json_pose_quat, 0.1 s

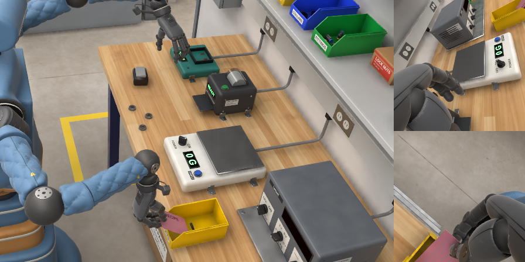R 450 -509 102, 64 -5 -77, -76 -14 -63, 0, tips 17 42 122, 24 56 124, 6 53 124, -13 50 121. L 642 92 270, 1 -1 -100, -50 87 -1, 76, tips 16 0 124, 28 -93 125, 6 -93 125, -17 -93 121. Camera 86 -1420 1346, 32 67 -67, 94 -33 12
{"right": {"position": [0.450, -0.509, 0.102], "rotation": [0.205, -0.704, 0.622, -0.275], "gripper": 0.000, "thumb": [0.017, 0.042, 0.122], "index": [0.024, 0.056, 0.124], "middle": [0.006, 0.053, 0.124], "ring": [-0.013, 0.050, 0.121]}, "left": {"position": [0.642, 0.092, 0.270], "rotation": [0.003, -0.259, 0.966, -0.004], "gripper": 0.076, "thumb": [0.016, 0.000, 0.124], "index": [0.028, -0.093, 0.125], "middle": [0.006, -0.093, 0.125], "ring": [-0.017, -0.093, 0.121]}}

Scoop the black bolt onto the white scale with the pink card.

{"right": {"position": [0.451, -0.509, 0.086], "rotation": [0.203, -0.704, 0.621, -0.279], "thumb": [0.021, 0.072, 0.106], "index": [0.022, 0.038, 0.115], "middle": [0.006, 0.043, 0.119], "ring": [-0.013, 0.045, 0.118]}, "left": {"index": [0.027, -0.092, 0.125], "middle": [0.006, -0.092, 0.124], "ring": [-0.017, -0.092, 0.121]}}
